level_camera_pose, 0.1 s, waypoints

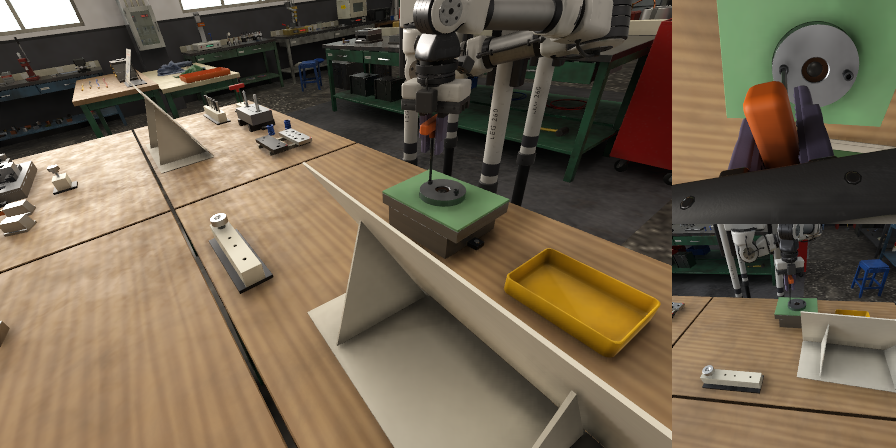R 162 254 611, 0 100 0, 78 0 -62, 17. Base. Camera 429, -6 56 83, 99 11 0
R540563403500600500578500438017 B500500500

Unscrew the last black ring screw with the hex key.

R540563403500600499494499400000
